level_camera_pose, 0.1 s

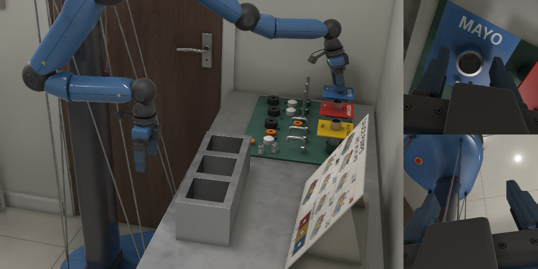R -161 833 1405, 0 100 0, -25 0 -97, 94. L 530 796 1913, 25 97 1, 1 0 -100, 58. Base. Camera 925, 0 47 88, 100 -1 0
R460708601500600500475500403094 L633699728525597501501500400058 B500500500

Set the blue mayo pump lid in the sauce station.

R459708601500600500475500403094 L633701728526597501501501400018
